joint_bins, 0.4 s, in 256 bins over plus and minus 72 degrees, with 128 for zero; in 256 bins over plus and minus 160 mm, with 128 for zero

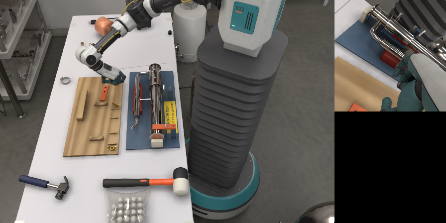R joints -10 58 67 87 -98 -142, 162 -556 811, -1 0 -100, -48 88 0, 27, tips 17 18 106, 16 76 107, 6 43 74, -10 40 66, -21 39 59. Torso joints 441. Base. Camera 1017 189 1870, -58 -30 -76, -46 89 0

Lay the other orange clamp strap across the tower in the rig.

149 128 111 121 116 124 71 128 128 128 128 128 128 128 128 128 128 128 128 128 128 128 128 128 128 128
